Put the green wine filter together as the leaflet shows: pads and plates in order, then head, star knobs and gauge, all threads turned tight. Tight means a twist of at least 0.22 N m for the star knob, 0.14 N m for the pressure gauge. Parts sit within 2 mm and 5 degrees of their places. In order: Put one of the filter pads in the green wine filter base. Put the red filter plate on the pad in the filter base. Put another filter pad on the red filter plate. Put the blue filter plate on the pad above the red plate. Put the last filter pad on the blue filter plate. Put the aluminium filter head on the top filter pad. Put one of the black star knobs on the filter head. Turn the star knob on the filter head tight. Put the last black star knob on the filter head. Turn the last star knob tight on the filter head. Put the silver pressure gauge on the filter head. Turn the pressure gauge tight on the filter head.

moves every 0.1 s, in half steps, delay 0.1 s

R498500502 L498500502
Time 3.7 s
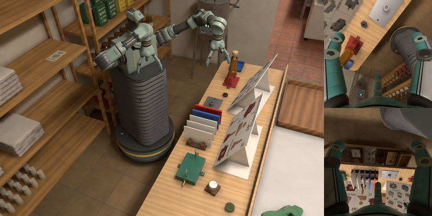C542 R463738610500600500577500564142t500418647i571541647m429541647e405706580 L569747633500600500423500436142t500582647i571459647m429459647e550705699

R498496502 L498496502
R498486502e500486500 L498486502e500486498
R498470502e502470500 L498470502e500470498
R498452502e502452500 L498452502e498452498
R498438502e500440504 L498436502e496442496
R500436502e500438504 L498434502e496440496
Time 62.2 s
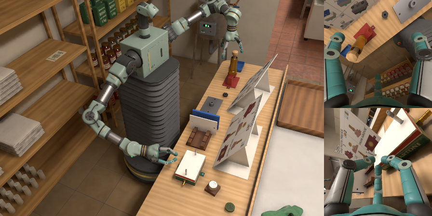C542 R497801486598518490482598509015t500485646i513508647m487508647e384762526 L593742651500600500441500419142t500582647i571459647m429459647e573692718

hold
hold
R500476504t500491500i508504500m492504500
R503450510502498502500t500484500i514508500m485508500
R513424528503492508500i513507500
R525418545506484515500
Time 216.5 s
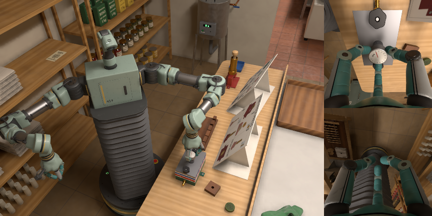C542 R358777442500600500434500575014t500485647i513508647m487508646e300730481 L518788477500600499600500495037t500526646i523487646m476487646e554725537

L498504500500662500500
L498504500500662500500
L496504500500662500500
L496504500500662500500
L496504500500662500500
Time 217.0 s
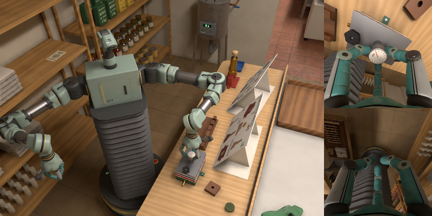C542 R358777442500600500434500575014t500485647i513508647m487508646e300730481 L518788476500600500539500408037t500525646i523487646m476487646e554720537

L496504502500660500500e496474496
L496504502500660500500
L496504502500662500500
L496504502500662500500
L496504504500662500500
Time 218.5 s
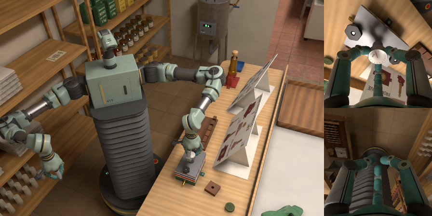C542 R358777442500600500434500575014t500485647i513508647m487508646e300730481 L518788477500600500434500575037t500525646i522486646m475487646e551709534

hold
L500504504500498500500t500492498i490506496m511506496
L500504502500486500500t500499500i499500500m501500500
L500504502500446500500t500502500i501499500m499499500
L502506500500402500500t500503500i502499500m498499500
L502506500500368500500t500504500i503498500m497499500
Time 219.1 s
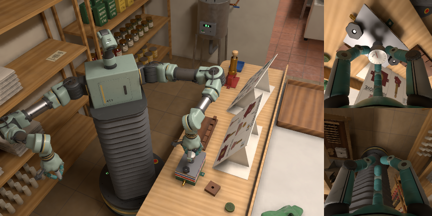C542 R357777442500600500434500575014t500485647i513508647m487508646e300730481 L518788476500600500424500566041t500527646i524485646m474485647e551709534

L504504500500352500500t500506500i505497500m495498500
L504500502498348500500t500505500m497498500
L504500504498346500500t500504500
L502500504498348500500i502500500
L500502502500348500500
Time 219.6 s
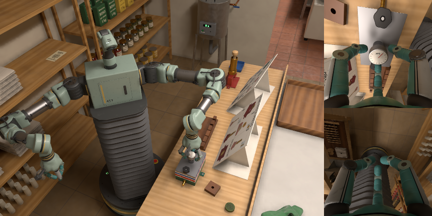C542 R358777442500600500434500575014t500485647i513508647m487508646e300730481 L518789476500600500405500470052t500534647i529482646m470483647e553713535

L500502502500348500500e502514500
L500500502500346500500
L500500502500346500500
L500500502500346500500
L500502502500348500500
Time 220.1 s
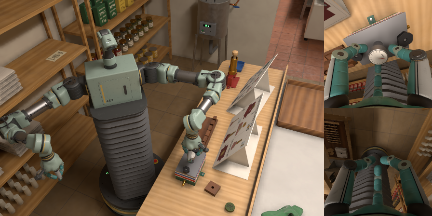C542 R358777442500600500434500575014t500485647i513508647m487508646e300730481 L518789476500600500481500402053t500534647i530483646m470483647e553717536

L500502502500348500500
L500500502500348500500
L500500502500348500500
L500500502500346500500
L500500502500346500500
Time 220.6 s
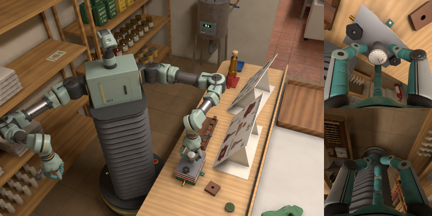C542 R358777442500600500434500575014t500485647i513508647m487508646e300730481 L519789476500600500577500436053t500534647i530483646m470483647e554722537

L500500502500346500500e500518498
L500502502500356500500
L500502502500396500500
L498502502500442500500
L500500502500478500500
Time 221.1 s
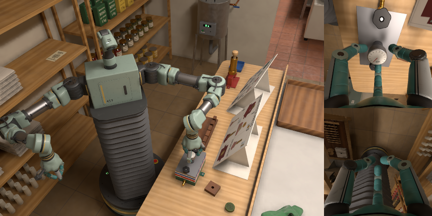C542 R357777442500600500434500575014t500485647i513508647m487508646e300730481 L519789476500600500597500525053t500534647i530483646m470483647e554726537

hold
L500500502
hold
Lt500492500i493504500m508504500
L500500502500502500500t500488500i490506500m511506500
L500500502500530500500t500488500i490506500m511506500
L500500502500578500500t500499499i498501499m502502498
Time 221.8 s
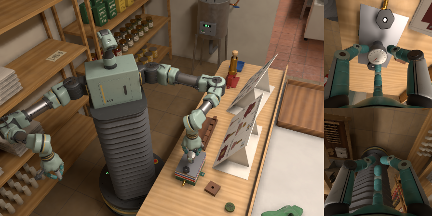C542 R358777442500600500434500575014t500485647i513508647m487508646e300730481 L519789476500600500595500530041t500528647i525485647m475485647e554726537

L500502502500622500500t500496497i491505495m509505495
L500502502500646500500t500490495i485509492m516508492
L500500502500656500500
L500500502500658500500t500489495i485510493m517508492
L500500502500660500500t500487495i483512492m519510491
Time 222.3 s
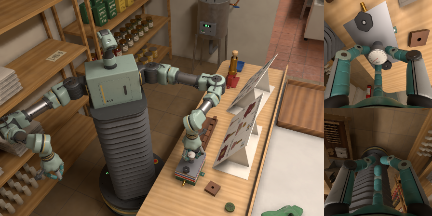C542 R357777442500600500434500575014t500485647i513508647m487508646e300730481 L518789476500600500590500457038t500526646i523486646m476487646e554723537

L500500502500658500500t500487494i482512491m520510490e498472498
L500500502498658500500
L502500502498658500500
L502498502500660500500
L502498502500660500500
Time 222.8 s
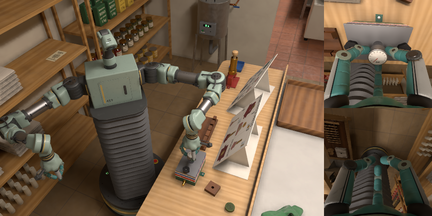C542 R357777442500600500434500575014t500485647i513508647m487508646e300730481 L518789476500600500502500400038t500526645i523486646m476487646e553718536

L502498502500660500500
L502498502500660500500i483512492m521508491
L502498502498660500500
L502500502500658500500e494474495
L502500500500658500500
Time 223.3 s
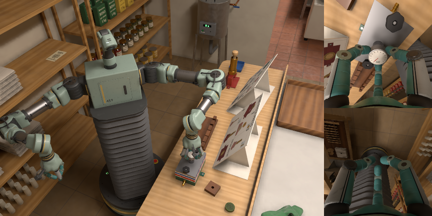C542 R357777442500600500434500575014t500485647i513508647m487508646e300730481 L518789477500600500411500455038t500527646i523487646m476488646e553715536

L502500500500658500500
L500500500500660500500
L500498500500660500500
L500498500500660500500
L500498500500660500500
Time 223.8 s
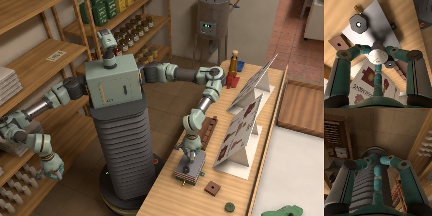C542 R357777442500600500434500575014t500485647i513508647m487508646e300730481 L518789477500600500420500560038t500527646i524488646m477487646e552710535

L500500502500632500500t500485494i482510491m518508491
L500500502500586500500
hold
hold
hold
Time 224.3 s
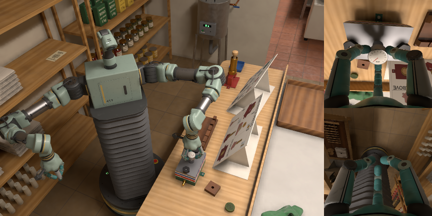C542 R358777442500600500434500575014t500485647i513508647m487508646e300730481 L518789476500600500488500599038t500527646i524487646m477487646e551708534

hold
L500498502500496500500t500489496i486508494m514506494
L500498502500484500500t500496499i495503499m505502499
L500498502500444500500t500501500i501500500m499500500
L500500502500398500500t500502500i501499500m498499500
L500500502500362500500t500503500i502498500m497499500e502510500
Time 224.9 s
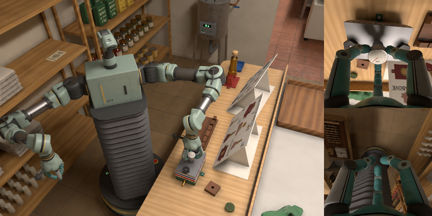C542 R358777442500600500434500575014t500485647i513508647m487508646e300730481 L519789476500600500480500598040t500528646i526488646m477487646e551708534

L500500502500346500500t500504500i503497500m497498500
L500502502500342500500
L500502502500342500500m497498500
L500500502500340500500t500501500i501499500
L500500502500340498500t500501500i501499500m498499500
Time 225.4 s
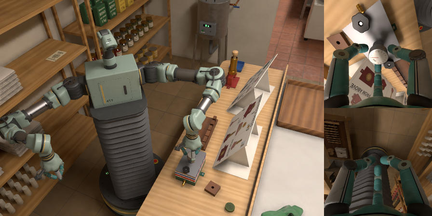C542 R357777442500600500434500575014t500485647i513508647m487508646e300730481 L518789476500600500406500535049t500533646i529485646m473484646e552711535

L500500502500340498500i501499500m498499500
L500502502500342500500
L500500502498342500500t500501500i500499500
L500502502500340500500
L500500502500340500500e500516498
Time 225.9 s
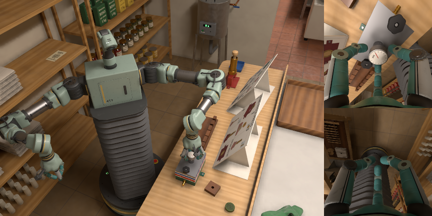C542 R357777442500600500434500575014t500485647i513508647m487508646e300730481 L519789476500600500427500431052t500534646i530483646m470483646e553716536

L500502502500340500500
L500500502500342500500
L498500504500342500500
L500500502500340500500
L500502502500340500500
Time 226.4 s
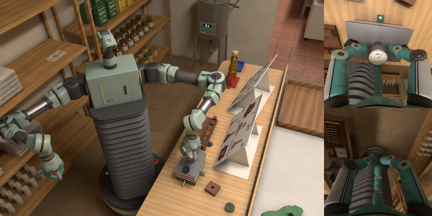C542 R357777442500600500434500575014t500485647i513508647m487508646e300730481 L519789476500600500530500404053t500534646i530483646m470483646e554719536

L500502502500340500500
L500500502500340500500
L500500502500340500500e500518498
L500500502500350500500
L500500502500390500500
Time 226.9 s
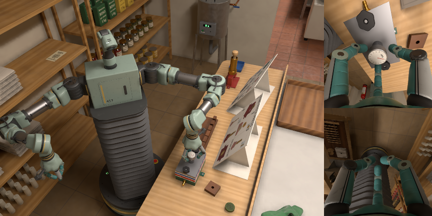C542 R358777442500600500434500575014t500485647i513508647m487508646e300730481 L519789476500600500599500485053t500534646i530483646m470483646e554725537

hold
hold
L500500502500494500500
hold
hold
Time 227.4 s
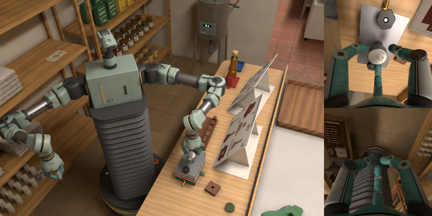C542 R358777442500600500434500575014t500485647i513508647m487508646e300730481 L519789476500600500595500533053t500534646i530483646m470483646e554726537

hold
L500502502500502500500t500493500i493504500m507504500
L500502502500512500500t500489500i490506500m510506500
L500502502500554500500t500489500i490506500m510506500
L500500502500600500500t500501500i499501499m501500499
L500502502500636500500t500497498i492505496m508503496
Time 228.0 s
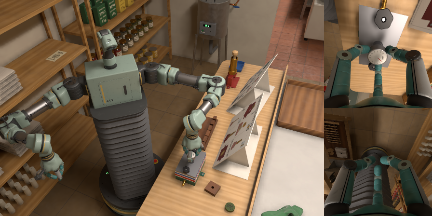C542 R357777442500600500434500575014t500485647i513508647m487508646e300730481 L519789476500600500598500519039t500527647i525486648m476487648e554726537

L500502502500652500500t500491495i485509492m514507492
L500500502500658500500t500489495i484510492m517508492
L500500502498660500500t500488495i482511491m518509492
L500498502498660500500t500488495m519509491
L500498502498660500500e496472496
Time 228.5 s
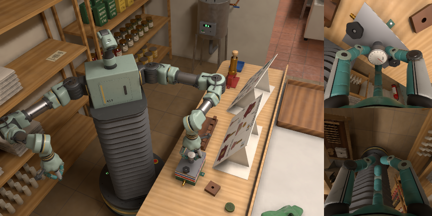C542 R357777442500600500434500575014t500485647i513508647m487508646e300730481 L518789476500600500565500424038t500526645i523486646m476487646e554722536

L502498502500658500500i482512491
L502498502500658500500
L502498502500658500500
L502498502500660500500
L502498502498660500500
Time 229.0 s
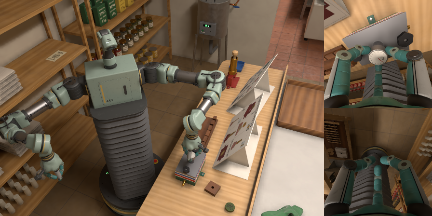C542 R357777442500600500434500575014t500485647i513508647m487508646e300730481 L518789476500600500461500408038t500527645i523487646m476488646e553717536

L502498502498660500500i483511492m520507492
L502498502500658500500
L502498502500658500500
L500498500500660500500e494474495
L500498500500660500500
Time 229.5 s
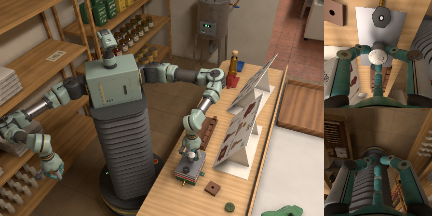C542 R357777442500600500434500575014t500485647i513508647m487508646e300730481 L518789477500600500400500494037t500527645i524487646m477488646e553714535

L500500500498660500500
L500498500500658500500
L500498500500660500500
L500498500500652500500
L500500502500610500500
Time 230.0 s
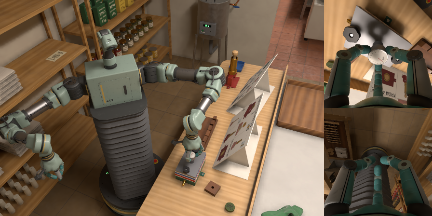C542 R358777442500600500434500575014t500485647i513508647m487508646e300730481 L518790476500600500451500587038t500527645i524488646m477488646e552709535

L500498502500562500500
hold
hold
hold
hold
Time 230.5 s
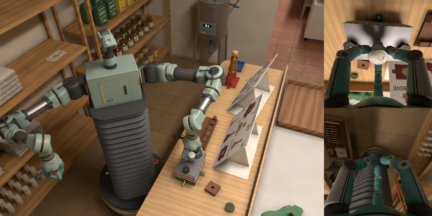C542 R358777442500600500434500575014t500485647i513508647m487508646e300730481 L518790476500600500486500599038t500527645i524488646m477488646e551708534

L500498502500496500500t500493498i490505497m509504497
L500498502500484500500t500499500i499500500m501500500
L500500502500444500500t500501500i501499500m499499500
L500500502500398500500t500503500i502499500m498499500
L500500502500362500500t500503499i503498499m497498499e502510500
L500500502500348500500t500503500
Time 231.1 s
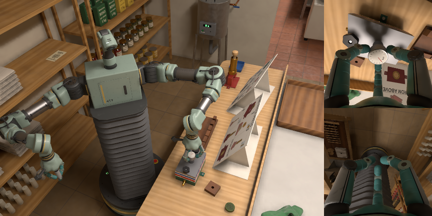C542 R358777442500600500434500575014t500485647i513508647m487508646e300730481 L518789476500600500454500589043t500530646i526487647m475486646e551709534

L502502502500344500500t500501500i503498500m497499500
L500502504500342500500t500502501i502498501m497498501
L500502504500340500500
L500500502500340498500t500502500i501498500
L500500502500342498500t500502500m499499500
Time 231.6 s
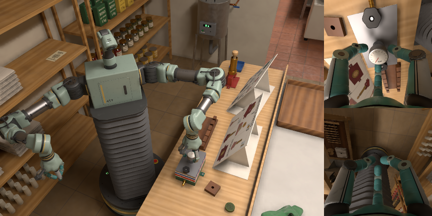C542 R358777442500600500434500575014t500485647i513508647m487508646e300730481 L519789476500600500400500500050t500533646i530484647m471484646e552712535

L500500502500342500500m499499500
L500500502500342500500
L500502502500342500500
L500500502500342500500e500516498
L500502502500342500500
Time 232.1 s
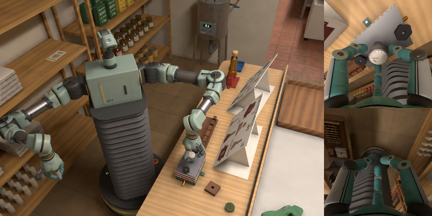C542 R358777442500600500434500575014t500485647i513508647m487508646e300730481 L519789476500600500455500411053t500534646i530483646m470483646e553717536

L500500502500342500500
L500500502500342500500
L500500502500340500500
L500502502500340498500
L498502502500340498500
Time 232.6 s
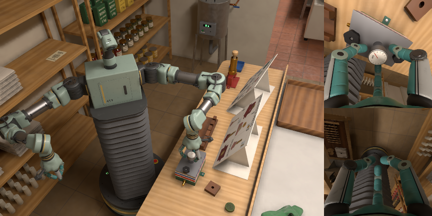C542 R358777442500600500434500575014t500485647i513508647m487508646e300730481 L519789476500600500560500420053t500534646i530483646m470483646e554720537

L500500502500342500500
L500500502500342500500e500520500
L500500502500350500500
L500502502500390500500
hold
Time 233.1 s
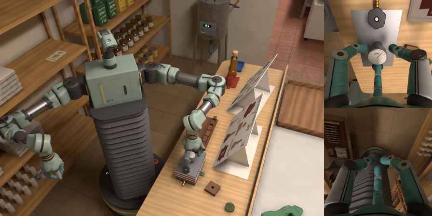C542 R358777442500600500434500575014t500485647i513508647m487508646e300730481 L519789476500600500599500516053t500534646i530483646m470483646e554725537

hold
L500500502
hold
L500500502500500500500
Lt500493500i493504500m507504500
L500500502500502500500t500489500i490506500m510506500
L500500502500530500500t500489500i490506500m510506500
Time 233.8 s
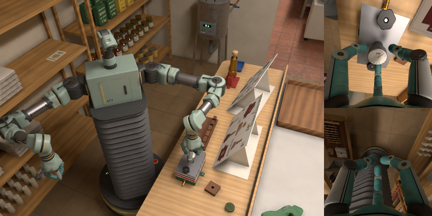C542 R358777442500600500434500575014t500485647i513508647m487508646e300730481 L519789476500600500594500533051t500533646i529483646m471483646e554726537

L500500502500578500500t500500499i498501499m502501499
L500502502500622500500t500494497i490506495m510505495
L500502502500646500500t500489495i483510491m517509491
L500500502500656500500t500488495i483511491m518509491
L500500502498658500500t500487494i481512490m520509490
